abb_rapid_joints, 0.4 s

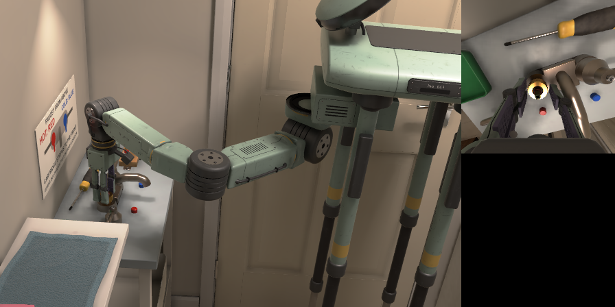R joints -56 93 85 94 86 95 156, 759 84 51, 0 0 -100, -25 -97 0, 42. Torso joints 621. Camera 331 1394 954, 6 -87 -49, -99 -10 6
MoveAbsJ [-55.8,93.5,84.8,93.9,86.4,95.2,156.3], vmax, fine, tool0;
g_MoveTo 42.1;
Set_torso [620.7];

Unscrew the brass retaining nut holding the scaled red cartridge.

g_MoveTo 31.2;
